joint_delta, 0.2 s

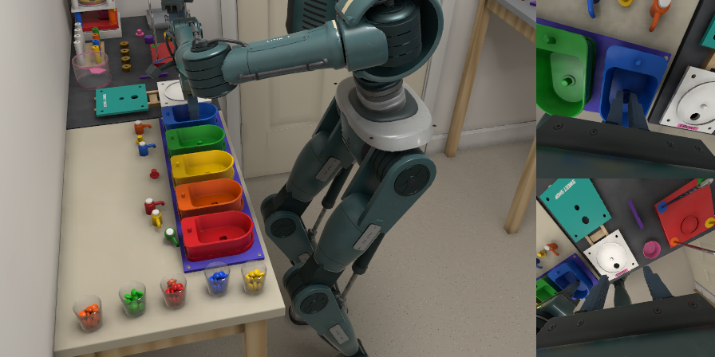R joints 101 80 -103 123 -90 87 -119, 355 -341 169, 0 0 -100, -30 -95 0, 60. L joints 77 -10 -101 79 79 -79 92, 355 -141 44, 0 0 -100, 0 -100 0, 11. Torso joints 409. Base. Camera 456 1056 801, -18 -76 -63, -97 23 0

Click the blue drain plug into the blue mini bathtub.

L498503501500499505492489 B500500500
